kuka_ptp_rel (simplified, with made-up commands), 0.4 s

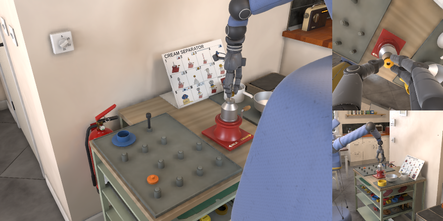R joints 126 33 -128 114 -63 21 -143, 703 -183 238, 0 0 -100, 64 -77 0, 15, tips 0 -20 176, 15 16 177, -15 18 178. Torso joints 664. Base. Camera -289 521 849, 80 -33 -51, -39 -92 -3

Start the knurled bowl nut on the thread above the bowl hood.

PTP_REL {A1 -1.13, A2 -0.07, A3 -0.18, A4 -0.01, A5 0.47, A6 -1.16, A7 0.13}
GRIP(0.2)
